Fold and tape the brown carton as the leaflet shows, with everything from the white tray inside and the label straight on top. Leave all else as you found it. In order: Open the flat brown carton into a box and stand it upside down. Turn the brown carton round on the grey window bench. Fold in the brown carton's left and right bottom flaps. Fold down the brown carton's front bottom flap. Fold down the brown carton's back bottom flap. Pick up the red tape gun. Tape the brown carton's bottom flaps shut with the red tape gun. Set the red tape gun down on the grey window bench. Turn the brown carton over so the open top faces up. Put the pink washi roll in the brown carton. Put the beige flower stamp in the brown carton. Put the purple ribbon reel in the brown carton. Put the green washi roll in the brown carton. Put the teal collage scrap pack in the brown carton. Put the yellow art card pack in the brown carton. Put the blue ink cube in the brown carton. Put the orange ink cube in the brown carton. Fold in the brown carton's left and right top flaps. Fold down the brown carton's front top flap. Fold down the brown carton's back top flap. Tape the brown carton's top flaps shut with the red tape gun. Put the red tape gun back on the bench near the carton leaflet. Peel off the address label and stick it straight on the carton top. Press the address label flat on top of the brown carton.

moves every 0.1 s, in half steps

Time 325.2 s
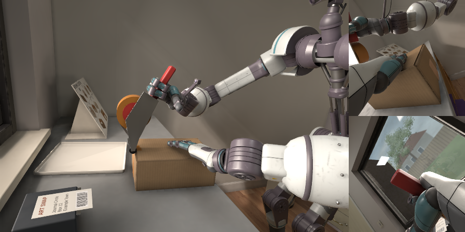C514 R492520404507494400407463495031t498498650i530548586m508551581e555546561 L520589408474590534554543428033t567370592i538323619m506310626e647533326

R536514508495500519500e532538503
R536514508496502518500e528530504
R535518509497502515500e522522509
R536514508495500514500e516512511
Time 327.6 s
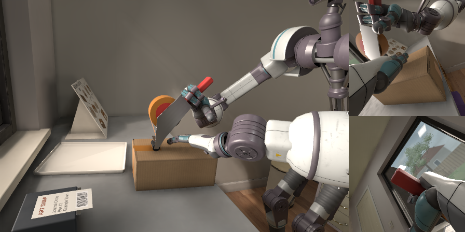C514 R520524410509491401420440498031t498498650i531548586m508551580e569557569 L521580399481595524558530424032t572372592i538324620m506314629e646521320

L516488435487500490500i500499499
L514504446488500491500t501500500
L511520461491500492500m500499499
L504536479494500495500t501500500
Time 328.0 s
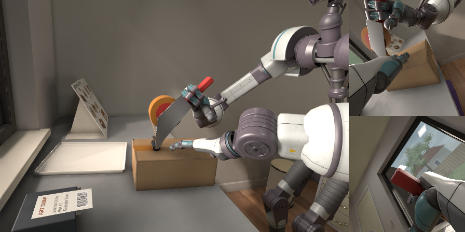C514 R520524410509491401420440498031t498498650i531548586m508551580e569557569 L524580387487598516559521422035t574372592i538323619m506311626e648517318

L501542492t501501500e495506504
L502530499499500498500t499500500m500501501
Lt496499500m500502503
L500514503t494497500i500503504m500503504
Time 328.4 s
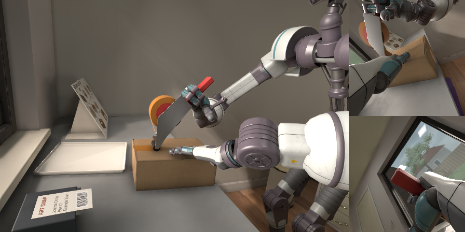C514 R520524410509491401420440498031t498498650i531548586m508551580e569557569 L525584386487598517559522423039t575373591i538320616m506306620e649518318

Lt497499500m500504505
R503504500 L500512500494500495500t498499500i500504505m500505507
R521506504499500498500 Lt501501500i500504505m500505507
R541510511498500501500e521510514 Li500505506m500507508
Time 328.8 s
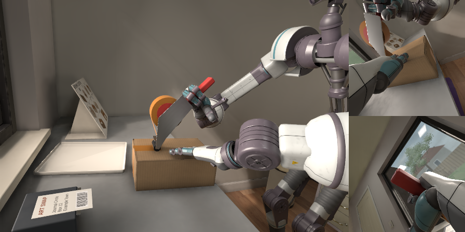C514 R522525410509491401420440498031t498498650i530548586m508551580e570558569 L524584386486598517559522423038t571372592i538320616m507306620e649519318

R554510514498500501500e527512519 L500512503m500507509
R555512513498500501500e529514518 Li499505506m500508510
R557512512e531516517 Li499506506m500510511
R557512512497498500500 L500516500i499506506m500508509
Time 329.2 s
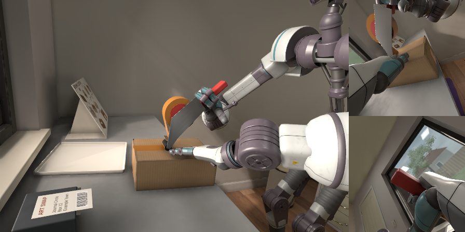C514 R534527413509490401422437499031t498498650i530548586m508551581e575560574 L524584386485597518559523423037t572372591i538322618m506307622e649519318

R555512513497498500500 Li500506506m500509510
R554512511498500501500 Lm500510512
R554512511 Li499506507m500511512
R554512511499498498500 L502518499
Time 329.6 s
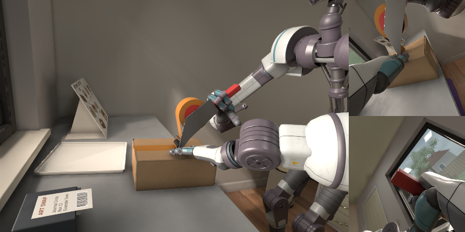C514 R546529416510490401424435499031t498498650i530548586m508551581e581562577 L524584386485597518559523423037t572372591i538322619m506308623e649519318

R555512513497498500500 Li499506507m500512512
R554512511e529510515 Lm500512512
R554512511498500497500e529512515 Lm500512513
R554512511498500497500e529510515 L502520499m500512513
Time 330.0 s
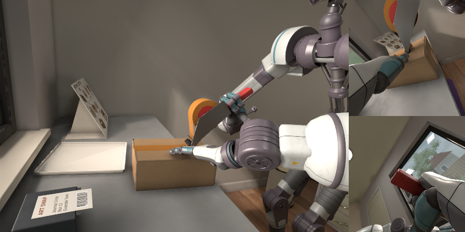C514 R558530419510490401427432500031t498498650i530548586m508551581e586564581 L524584386485597518559524423036t572372591i537323619m506309623e649519318

R554514511499498498500 Li500505506m500513513
R554514511499498498500 Lm500513514
R553514513498500497500 L500522497m501513514
R551514511497500500500 Lm501513514
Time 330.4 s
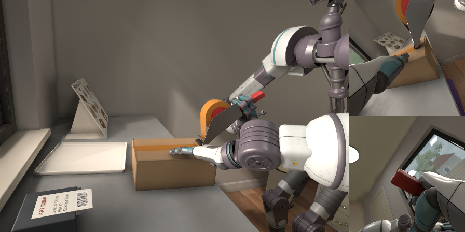C514 R570532422511489401429429500031t498498650i530548586m508551581e591565585 L524584386484597518559524423036t572372591i538323620m506309624e649519318

R545516509497498502500 Li500505505m500514514
R538520506496498505500
R529522505495498509500
R525524503494498512500 L503522498m500515514
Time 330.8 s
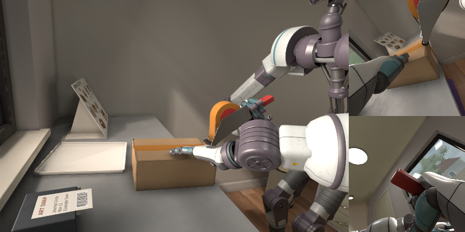C514 R579535424512488401435424501031t498498650i530549586m508551580e593565586 L524584386484597519559524423035t572372591i538323620m506309624e649519318

R522522503495498516500
R522518503496498521500t496501499i498500492m499502503 Lm500515515
R521520501497498522500m498503505
R518520501496500521500i498500493 Li499504505m500516516
